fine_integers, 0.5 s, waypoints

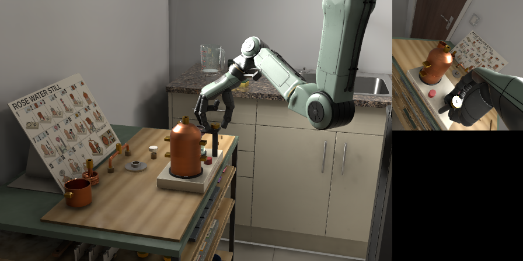R 432 -190 1017, 0 -1 -100, 95 31 0, 35, tips 19 29 149, 31 83 150, 8 84 150, -13 48 80. Base. Camera 137 1228 1504, 23 -91 -33, -97 -25 1
43221,-19026,101723,18421,25377,-77,3502,1927,2902,14871,3117,8261,15045,810,8366,15004,-1336,4846,7960,0,0,0

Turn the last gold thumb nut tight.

43204,-19059,101691,9648,29912,-41,2303,1946,3593,14829,3071,7404,15000,810,7716,15007,-1337,4832,7945,-1,0,-4
